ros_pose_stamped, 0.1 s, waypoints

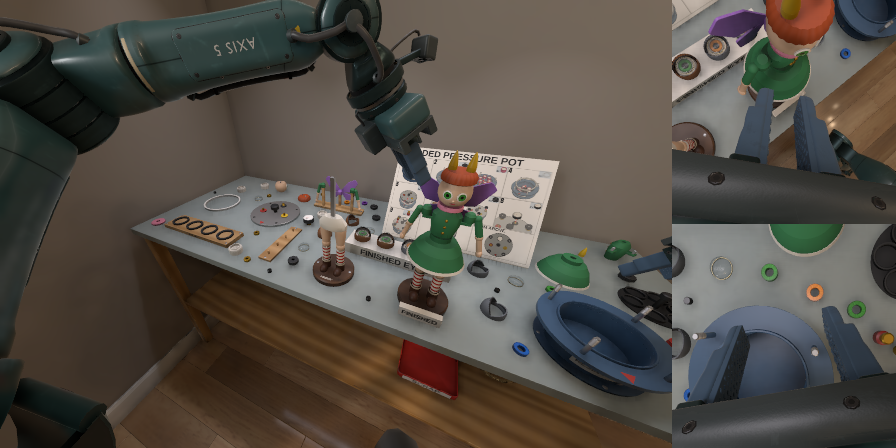R 522 -458 916, 48 7 -87, 13 -99 -1, 58. L 473 -27 1078, 28 -51 -81, -87 -49 0, 18. Base. Camera 116 20 1200, 82 19 -54, 22 -97 0
right_pose: {position: {x: 0.5222, y: -0.4584, z: 0.9159}, orientation: {x: -0.966, y: -0.061, z: -0.252, w: 0.020}}
right_gripper: {position: 0.0582}
left_pose: {position: {x: 0.4728, y: -0.0271, z: 1.0779}, orientation: {x: 0.823, y: -0.479, z: 0.263, w: 0.155}}
left_gripper: {position: 0.0182}
base: {forward: 0.0000, left: 0.0000, turn_left: 0.000}

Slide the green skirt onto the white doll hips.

right_pose: {position: {x: 0.5214, y: -0.4576, z: 0.9162}, orientation: {x: -0.965, y: -0.061, z: -0.252, w: 0.020}}
left_pose: {position: {x: 0.4729, y: -0.0264, z: 1.0780}, orientation: {x: 0.822, y: -0.482, z: 0.262, w: 0.154}}
base: {forward: 0.0001, left: -0.0240, turn_left: 0.036}
